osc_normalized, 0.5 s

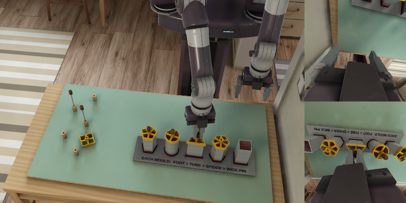R 550 -12 999, 11 2 -99, 26 -97 1, 12. L 371 175 1037, 0 0 -100, 0 -100 0, 94. Base. Camera 1284 -67 2018, -64 -9 -76, -14 99 0

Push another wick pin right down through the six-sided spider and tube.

[-0.001, 0.001, 0.007, 0.000, 0.000, 0.000, 0.27, -0.003, 0.001, -0.001, 0.000, 0.000, 0.000, -1.00, 0.000, 0.000, 0.000]
